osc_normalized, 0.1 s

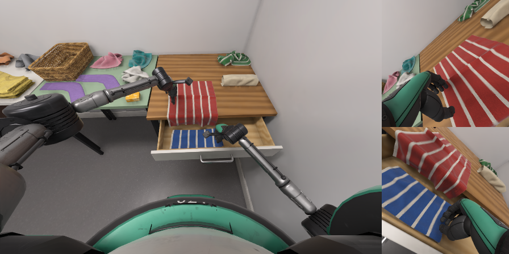R 431 -142 757, -8 0 -100, 100 4 -8, 4, tips 15 38 124, 21 56 125, 4 56 125, -13 57 122, -28 59 110. L 632 92 864, 0 0 -100, -100 1 0, 46, tips 15 -16 125, 21 -77 126, 4 -77 126, -13 -78 121, -28 -80 109. Base. Head 0 52. Camera 103 0 1349, 57 0 -82, 0 -100 0

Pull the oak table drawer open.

[-0.029, -0.002, -0.001, 0.000, 0.000, 0.000, 0.93, 0.000, 0.000, 0.000, 0.000, 0.000, 0.000, 0.000, 0.000, 0.000, 0.000, 0.000, 0.000, 0.000, 0.000, 0.000, 0.000, 0.000, 0.000, 0.000, 0.000, 0.000, 0.04, 0.000, 0.000, 0.000, 0.000, 0.000, 0.000, 0.000, 0.000, 0.000, 0.000, 0.000, 0.000, 0.000, 0.000, 0.000, 0.000, 0.000, 0.000, 0.000, 0.000]
